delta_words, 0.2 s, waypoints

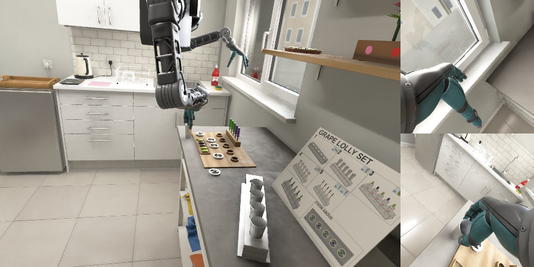R -27 471 1292, 1 100 -1, -36 1 93, 38, tips 15 17 125, 24 70 126, 6 70 126, -10 41 66. L 261 169 1674, 0 100 0, -99 0 16, 96, tips 15 12 123, 21 -106 124, 4 -106 125, -13 -107 122. Base. Camera 553, 3 37 93, 100 -8 0

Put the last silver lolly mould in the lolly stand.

R up 5 near 1 close 17t501512498i499495499m500494498r500500497 B500500500
